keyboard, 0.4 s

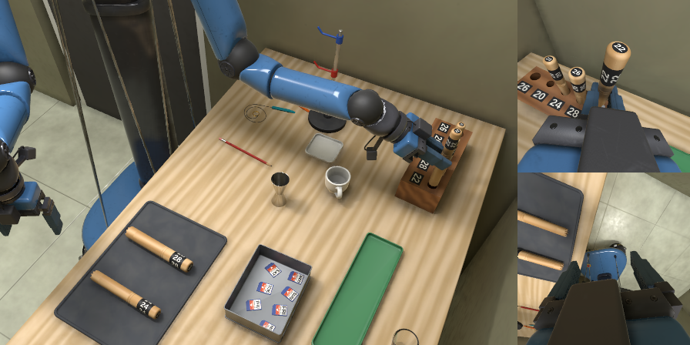R -464 844 536, 0 100 0, -100 0 -3, 94. L 412 826 704, 84 50 -21, -24 0 -97, 21. Base. Camera 1793, 0 78 63, 100 0 0

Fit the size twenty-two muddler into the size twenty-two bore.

L> a1 f12 x21
